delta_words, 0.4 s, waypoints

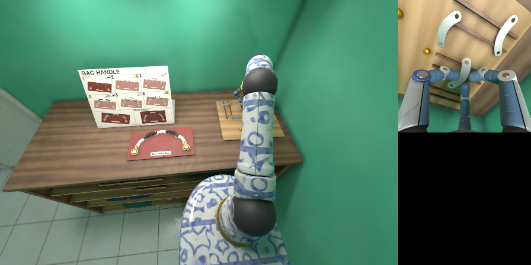R 260 656 654, -1 100 1, -1 -1 100, 17, tips 0 -18 133, 13 9 132, -13 9 132. Base. Head -6 56. Camera 712, 0 83 57, 100 0 0

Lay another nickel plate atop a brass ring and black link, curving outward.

R left 151 up 11 near 61 ccw 15 close 15t500504497i499498499m501498499
